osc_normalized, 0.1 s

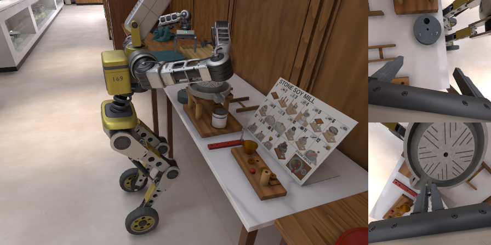R 392 -157 273, 1 0 -100, 65 76 0, 9. L 378 293 263, -13 -37 -92, -94 33 0, 110. Base. Camera -108 -1144 697, 27 80 -54, 95 -31 1

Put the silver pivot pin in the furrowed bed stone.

[-0.014, 0.129, 0.002, -0.004, -0.002, 0.072, 1.00, 0.000, 0.000, 0.000, 0.000, 0.000, 0.000, -1.00, 0.000, 0.000, 0.000]
